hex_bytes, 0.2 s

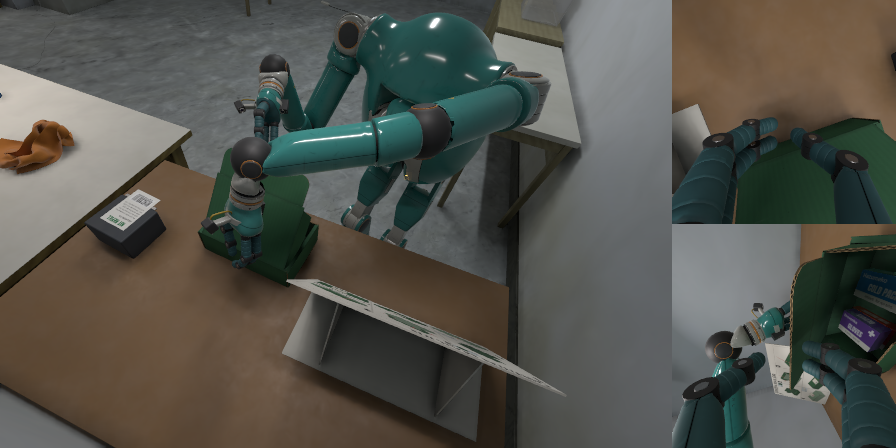R -122 442 553, -2 26 -97, 9 96 26, 40, tips 0 -29 145, 12 28 147, -12 28 147. L -157 568 348, -22 95 -21, -69 0 72, 13, tips 0 16 145, 12 -15 146, -12 -15 147. Base. Camera 702, 7 78 62, 100 -9 0

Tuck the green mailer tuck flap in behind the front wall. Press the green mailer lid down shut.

7FB80180880380680AAE3800800800800800800800800800800800800800800800E51800800800800800800800800800800800800
